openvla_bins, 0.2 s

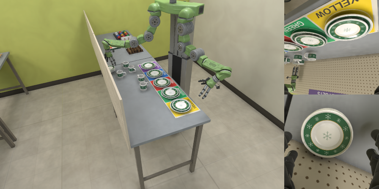R -377 -369 2146, 7 79 61, 76 36 -54, 126, tips 18 -72 147, 18 71 147, -18 71 147, -18 -71 147. L 486 -37 1539, -60 53 59, -22 61 -77, 126, tips 19 101 127, 18 -102 129, -18 -102 128, -18 102 129. Base. Camera 1919, -7 -79 -61

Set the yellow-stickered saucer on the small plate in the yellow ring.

127 129 129 128 129 128 254 128 128 128 128 128 128 128 128 128 128 128 128 127 128 128 128 128 128 255 128 128 128 128 128 128 128 128 128 128 128 128 128 128 128
